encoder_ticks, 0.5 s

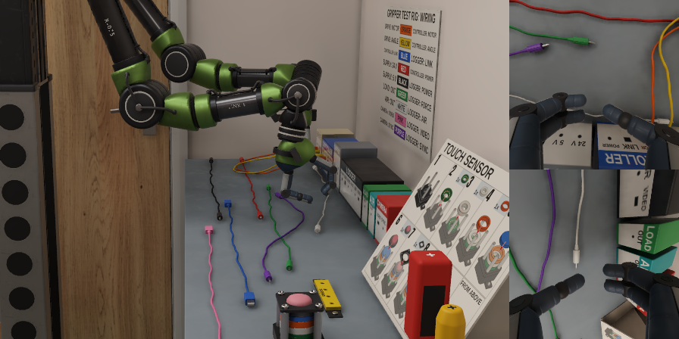R joints 12 14 87 -7 -111 -10, 591 -340 78, 49 -10 -87, 87 -1 49, 23, tips 0 -21 130, 12 19 130, -12 20 131. L joints -24 32 60 -38 -106 -73, 608 61 83, 0 0 -100, 1 100 0, 21, tips 0 20 130, 12 -18 131, -12 -18 131. Torso joints 750. Base. Camera 295 -1912 527, 9 97 -23, 100 -9 1
2182,2208,3042,1970,786,1935,23,0,-21,130,12,19,130,-12,20,131,1778,2409,2734,1615,839,1218,21,0,20,130,12,-18,131,-12,-18,131,750,0,0,2048

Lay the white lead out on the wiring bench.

2187,2355,2710,2057,769,2059,27,0,-23,130,12,22,130,-12,22,131,1778,2409,2734,1615,839,1218,21,0,20,130,12,-18,131,-12,-18,131,750,0,0,2048
